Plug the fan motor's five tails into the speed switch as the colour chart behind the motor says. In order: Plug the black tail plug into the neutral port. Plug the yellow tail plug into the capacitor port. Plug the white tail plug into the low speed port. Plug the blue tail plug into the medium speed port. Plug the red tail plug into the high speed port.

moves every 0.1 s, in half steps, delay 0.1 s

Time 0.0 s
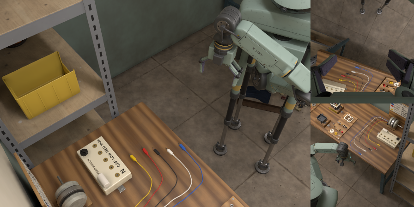C551 R547705446500600500588500452120e618688411

hold
R500496500
R500484500e500484500
R500470500e500468500
R500456500e500458500
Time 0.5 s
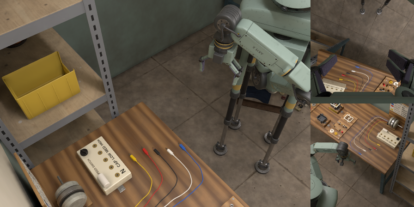C551 R547703446500600500588500452120e618687411

R500448500e497454503
R500448500e497454503
R501456501e500458500
R500462500e501460499
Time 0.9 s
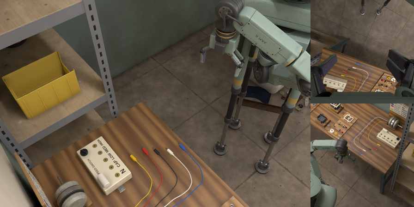C551 R548691446500600500588500452120e617675411

R500460500e500458500
R500458500e500458500
R500460500e500460500
R500462500e500460500
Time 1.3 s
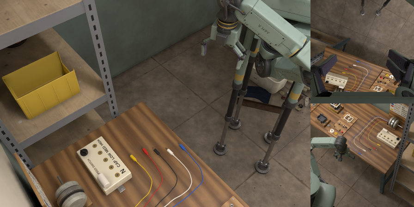C551 R548682446500600500588500452120e618666411

R500466500e501462499
R500474500e504466496
R500488500
hold
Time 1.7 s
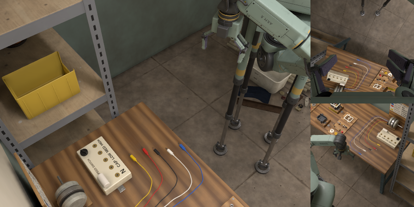C551 R548677446500600500588500452120e618660411

hold
hold
hold
R506510503504498499460
R514524506510496496460
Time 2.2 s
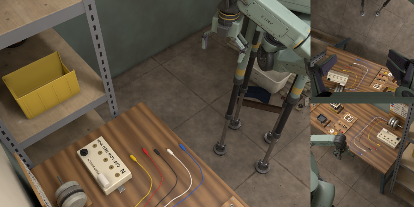C551 R548677447500600500588500452120e618660411

R524544511519492493460
R531558518527488494460
R531564523531484492460e542550474
R525560529533482494460e542548480
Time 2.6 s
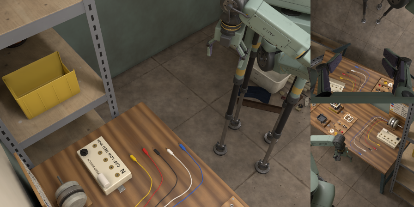C551 R553687450504599516591503459094e625669406

R516556534534480495460e537550481
R510550534533480497460e534550484
R502544534531480498460
R493540537531478498466
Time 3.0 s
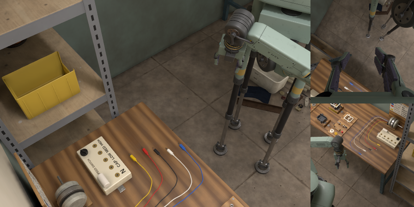C551 R556699457503592540596508474057e633680402

R485532536530476499500
R479530536530476499500
R475526535530476499500
R469522535530476499500e513528496
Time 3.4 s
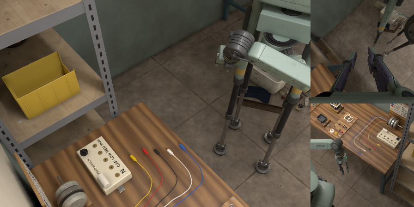C551 R553707465495580559599511494027e636689400

R464518534527474499500e509522497
R458516531526474498500e502526493
R453516531528474498500e496526493
R450514528527474496500
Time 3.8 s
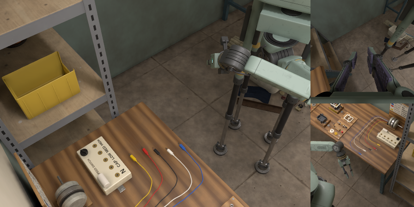C551 R546710472485569571599509512027e637693399

R447514528526472495500
R443512527526472495500
R443514524526472495500
R441514523527472494500
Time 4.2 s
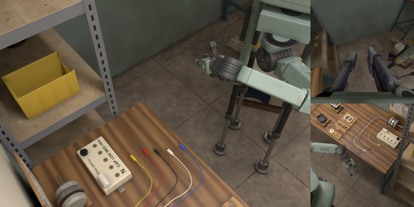C551 R533714479471553580594499534027e633697397

R439516522526472492500
R439518520524474491500e472498494
R440520518524474488500e468492495
R442520517523474486500e466496493
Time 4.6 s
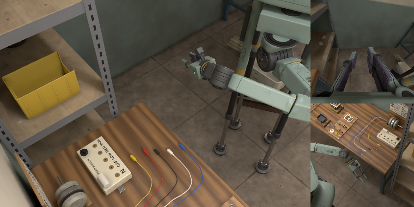C551 R520717483458539582585484550027e627698395

R443524516523474486500
R446526513523474486500
R449528510522474485500
R450530509522474482500
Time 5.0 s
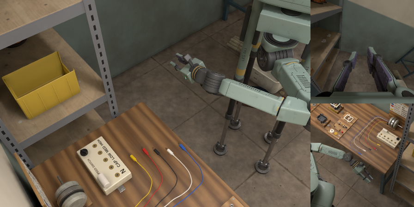C551 R510722486448531580573468560027e621699394

R452530504522474482500
R455532502519472482500
R456532497519472482500
R459530495519472482500
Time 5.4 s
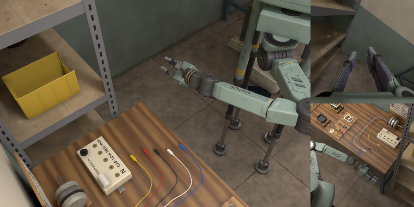C551 R499728488437526573555449565027e613698394

R462528489519472482500
R465528484516472482500
R467526479516472482500
R467524477517470483500
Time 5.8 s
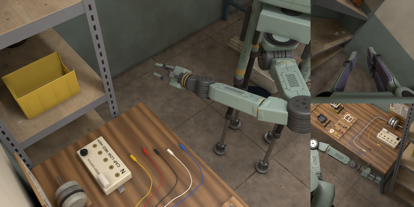C551 R490735485425525561531431566027e604695394

R470520471516470485500
R471518467516468485500
R473516465514468486500
R473514463515468486500
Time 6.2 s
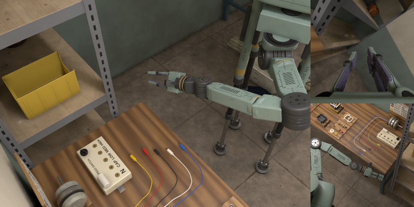C551 R484739479417527549510422562027e601693395

R474512458513468488500
R477510456512468486500
R479510454512468486500
R480508453513466488500
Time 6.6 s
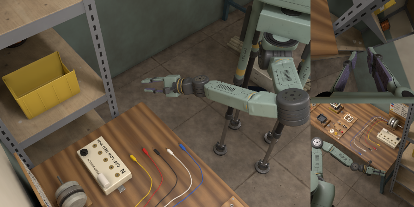C551 R478742469410533529486416552027e596688397

R483508450513464488500
R487506452512466486500e487484507
R489504450513468485500e493502501
R491506450513468485500e493514498
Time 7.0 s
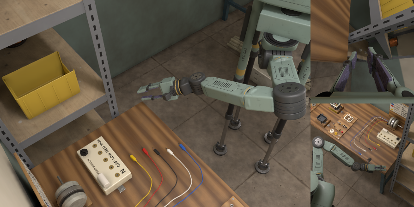C551 R474744459409540509466414537027e594685398

R494508450512468483500e492510500
R497506453512470483500e493506501
R500504453513470482500e494504500
R503504453515470481500e494508500
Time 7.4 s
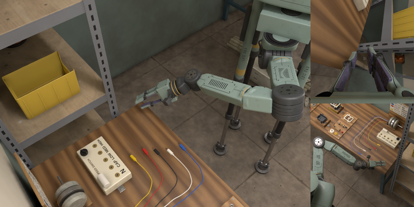C551 R473745448414551493449416519027e593687398

R504504455516472479500e494496503
R505504456515474478500e496498501
R510500458516476476500e497504500
R511502459518476475500e497502500
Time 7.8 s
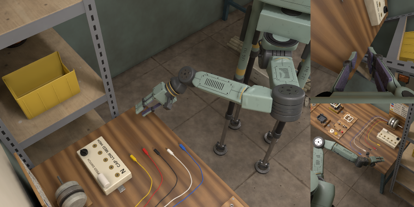C551 R474746438426565483434425497027e592688398

R512500458518478475500e498486504
R512498458519480474500
R515496458522482474500
R517498457522482474500
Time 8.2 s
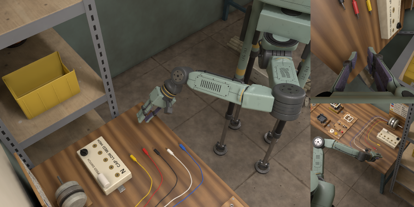C551 R477746430441578482424438479027e592686399

R518496455522484474500
R518494455522484474500
R520494451521484472500
R521492447521486472500
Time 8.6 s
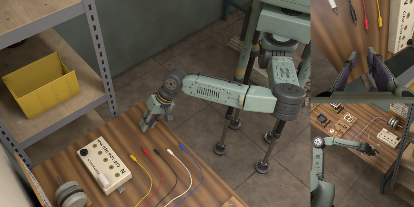C551 R481745419462592491418462458027e591687399

R524490444521484472500e484500504
R524488441519482471500e480494508
R524486438515482472500
R524486444512484475500
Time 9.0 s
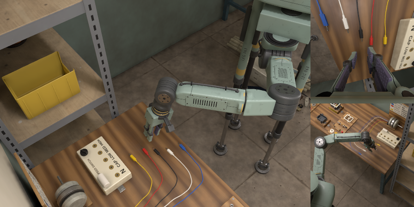C551 R486742407482598503418487444027e587687400

R518488455508486482500
R512492469503490489500
R506506486500496494500
R502520496500498497500
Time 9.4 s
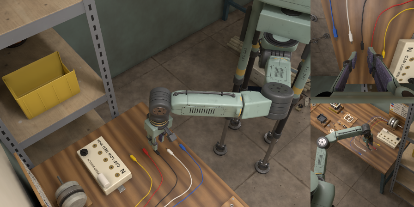C551 R490740398494600507423500437027e584687401

R500518500
hold
hold
R503520497e504500499
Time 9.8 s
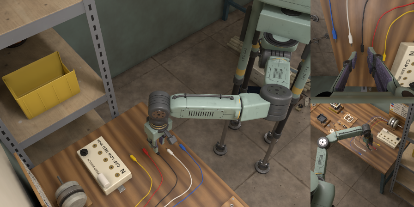C551 R490743398494600507423500436027e583688400

R503542494500498500500
R503550494
R503550497500498500500
R501542499
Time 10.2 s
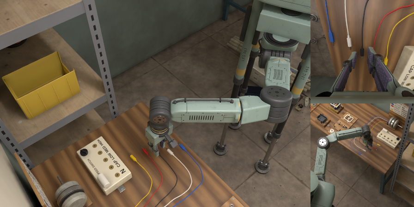C551 R491751397494600507424500436027e584692399

R500532500
R500518500
R500510500
R500504500
